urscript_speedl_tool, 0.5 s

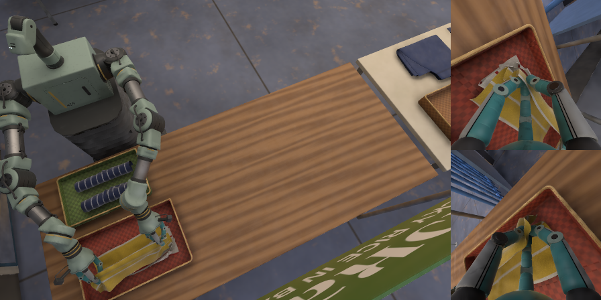R -483 1103 -92, 34 69 -64, -56 69 46, 2, tips 0 -5 148, 8 7 148, -8 7 148. L -252 1105 49, 31 76 -58, 36 -65 -67, 0, tips 0 9 148, 3 -6 149, -7 -5 148. Base. Camera 1203, 0 93 37, 100 -1 0

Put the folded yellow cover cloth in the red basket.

speedl(in_tool([-0.013, 0.061, -0.004, -0.18, -0.09, -0.05]), a=5) # right
rq_move(219) # right
set_thumb([0.000, 0.000, 0.000]) # right
set_index([0.000, 0.000, 0.000]) # right
set_middle([0.000, 0.000, 0.000]) # right
speedl(in_tool([-0.003, -0.064, 0.001, 0.18, 0.03, -0.04]), a=5) # left
rq_move(214) # left
set_thumb([0.000, 0.000, 0.000]) # left
set_index([0.000, 0.000, 0.000]) # left
set_middle([0.000, 0.000, 0.000]) # left
set_base([0.000, 0.000, 0.000])
